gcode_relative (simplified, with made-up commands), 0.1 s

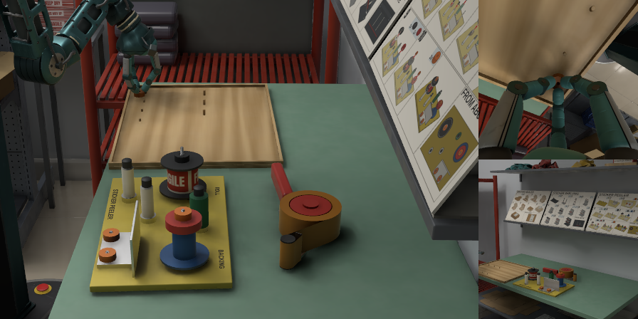R 175 351 34, 0 1 -100, -92 -38 0, 10, tips 0 -14 153, 11 6 152, -12 7 152. Base. Camera 1012 -1202 688, -31 84 -44, 94 35 1

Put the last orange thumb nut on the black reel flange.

G91 G1 X3.5 Y-3.9 Z0.0 A0.0 B0.0 C0.0 S12.2
